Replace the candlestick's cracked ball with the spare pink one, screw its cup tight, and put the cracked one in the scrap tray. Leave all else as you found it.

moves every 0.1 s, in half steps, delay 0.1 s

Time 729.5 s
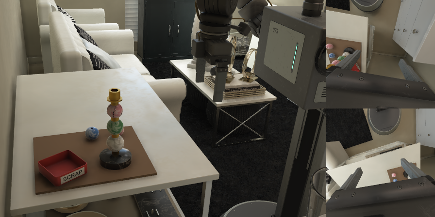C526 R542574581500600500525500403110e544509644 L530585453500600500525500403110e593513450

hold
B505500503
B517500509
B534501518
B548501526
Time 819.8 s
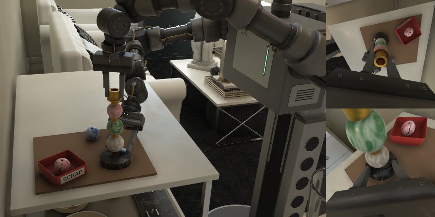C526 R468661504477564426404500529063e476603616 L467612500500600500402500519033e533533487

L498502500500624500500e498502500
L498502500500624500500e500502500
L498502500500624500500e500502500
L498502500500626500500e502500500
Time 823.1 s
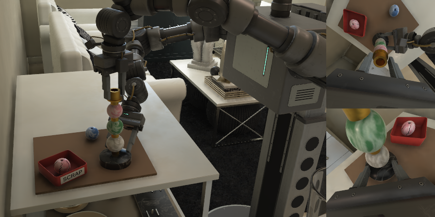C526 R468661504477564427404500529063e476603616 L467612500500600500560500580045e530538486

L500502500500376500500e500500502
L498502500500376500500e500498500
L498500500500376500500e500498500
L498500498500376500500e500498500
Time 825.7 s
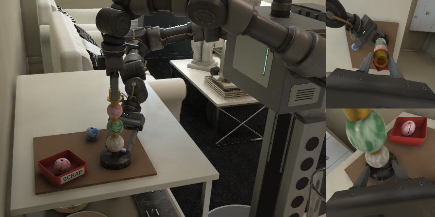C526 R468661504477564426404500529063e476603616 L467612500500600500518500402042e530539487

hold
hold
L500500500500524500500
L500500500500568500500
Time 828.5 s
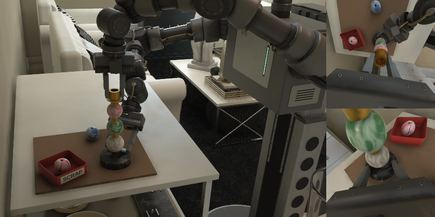C526 R468661504477564427404500529063e476603616 L467612500500600500599500516033e533533487

L500500502500600500500
L498500502500556500500
hold
hold
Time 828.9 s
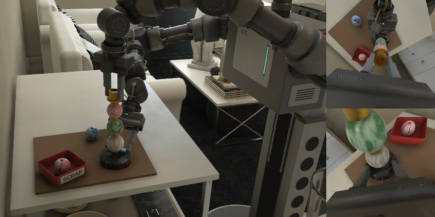C526 R468661504477564427404500529063e476603616 L467612500500600500588500453033e534531488

hold
L500500500500496500511
L500500500500486500500
L500500502500448500500
L498502500500408500500
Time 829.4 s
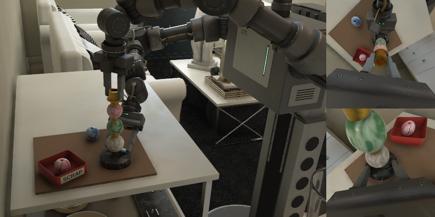C526 R468661504477564427404500529063e476603616 L467612500500600500589500454040e534531488

L498502500500382500500
L498502498500376500500
L498500500500374500500
L500502498500376500500
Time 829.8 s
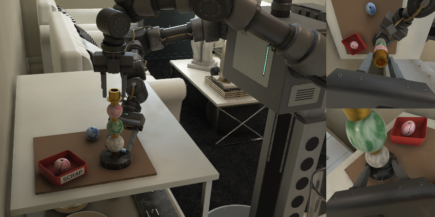C526 R468661504477564427404500529063e476603616 L467612500500600500598500521044e532535487

L500502500500376500500e492518499
L500502498500378500500e498504498
L500500500500378500500e502498500
L500500500500374500500e502498500
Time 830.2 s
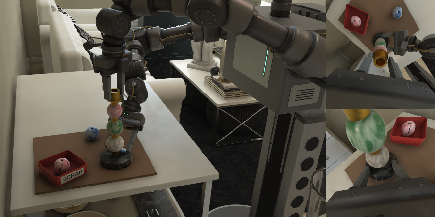C526 R468661504477564426404500529063e476603616 L467612500500600500551500586044e530538486

L498500500500376500500e502500498
L498500498500378500500e500498500
L498500498500376500500e500498500
L500502500500376500500e500500500
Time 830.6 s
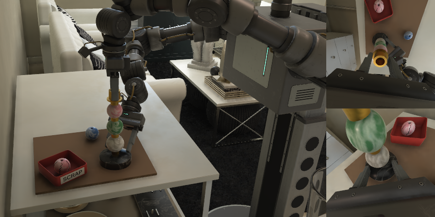C526 R468661504477564426404500529063e476603616 L467612500500600500471500596044e530538486

L500502500500374500500e500500500
L498502500500378500500e500500502
L498500498500378500500e500500502
L498500500500376500500e502500502
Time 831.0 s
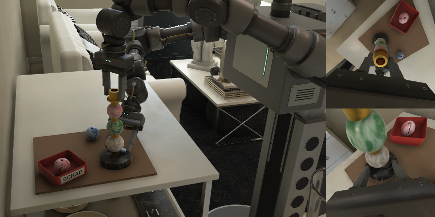C526 R468661504477564426404500529063e476603616 L467612500500600500410500544044e530538486

L500500500500374500500e502500500
L500500500500374500500e500504498
L500500500500376500500e498504500
L498502498500378500500e498504500
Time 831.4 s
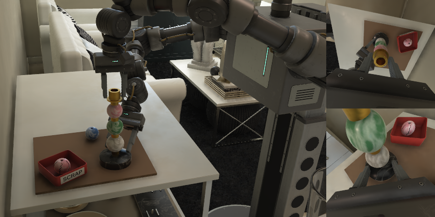C526 R468661504477564426404500529063e476603616 L467612500500600499407500463044e530538486

L498502498500376500500e500502502
L498502500500376500500e500504502
L500500500502374500500e498500500
L500500500502382500500e498498500
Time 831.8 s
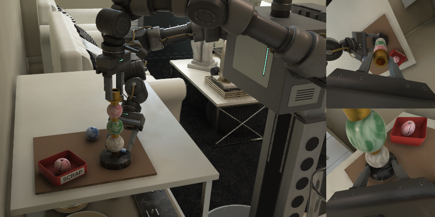C526 R468661503477564426404500529063e476603616 L467612500500600499463499407044e530539487

L500500498500422500500
L498500500500464500500
L498502500
hold
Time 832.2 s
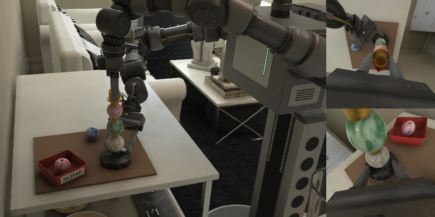C526 R468661503477564426404500529063e476603616 L467612500500600500518500402044e530539487

hold
L500500500500502500479
hold
hold
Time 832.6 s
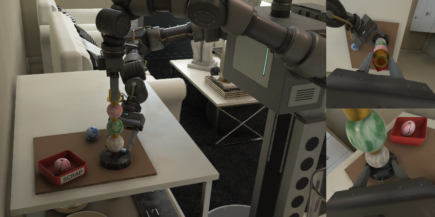C526 R468661503477564426404500529063e476603616 L467612500500600500519500402044e530539486

L498500498
hold
hold
L498500500500522500500
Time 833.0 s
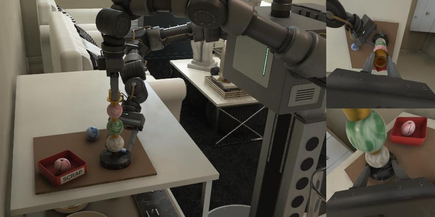C526 R468661503477564427404500529063e476603616 L467612500500600500518500402033e530539486

L498500500500562500500
L498500500500598500500
L498500500500614500500
L498500500500614500500
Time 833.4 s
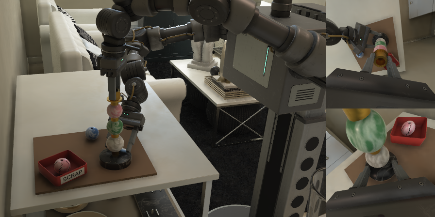C526 R468661503477564427404500529063e476603616 L467612500500600500475500403033e531537486

L498500500500612500500
L498500500500614500500e504492503
L498500502500612500500e500500502
L498500502500614500500e498504502
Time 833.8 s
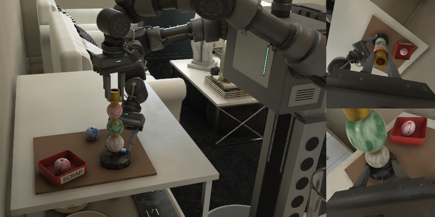C526 R468661503477564427404500529063e476603616 L467612500500600500415500447033e532533487

L498500502500614500500
L498502500500614500500e502498500
L500502502500614500500e500500500
L498502500500614500500e498504498
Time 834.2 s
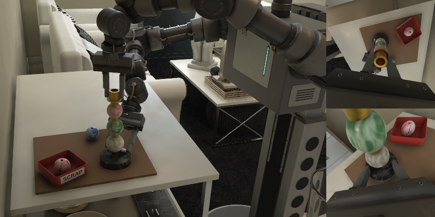C526 R468661503477564427404500529063e476603616 L467612500500600500402500520033e533533487

L498502502500614500500e498502500
L498502500500612500500e500500500
L500502502500612500500e500500500
L498502500500600500500e500502498
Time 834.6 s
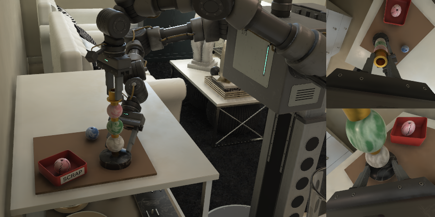C526 R468661503477564427404500529063e476603616 L467612500500600500442500582033e532534487

L498502500500582500500
L498502500500564500500
L500502500500556500500e500500498
L500500500500556500500
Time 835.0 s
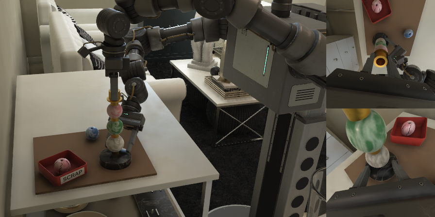C526 R468661503477564427404500529063e476603616 L467612500500600500492500600033e533533487

L498500500500556500500e498504498
L498500500500556500500
L500500500500556500500e498504498
L500500500500554500500
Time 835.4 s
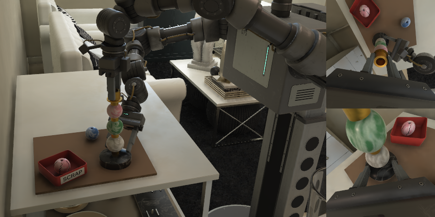C526 R468661503477564427404500529063e476603616 L467612500500600500529500596033e532533487

L498500500500554500500
L500500500500556500500e500500500
L500500500500556500500
L498500500500548500500
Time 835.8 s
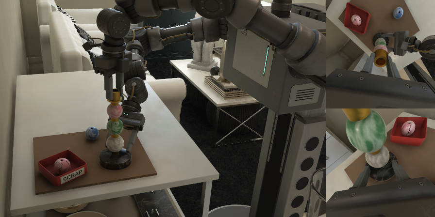C526 R468661503477564427404500529063e476603616 L467612500500600500561500579033e533533487

L498500500500536500500e500502498
L500500500500524500500
L500500500500520500500
R498500500500500500500 L498500500500496500500
